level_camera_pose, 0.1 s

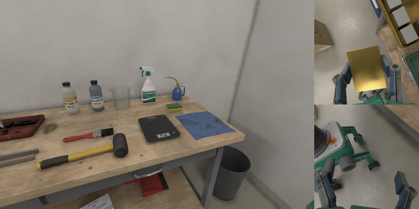R 228 830 167, -69 71 -10, 26 38 89, 116. L -893 191 -90, -31 95 -3, -8 1 100, 59. Base. Head -20 24. Camera 1318, 0 41 91, 100 0 0
R557708292431571490526538589116 L277548227469595497492501600059 B500500500 E500500

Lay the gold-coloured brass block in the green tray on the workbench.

L277547227469595497492500600049 B508499498
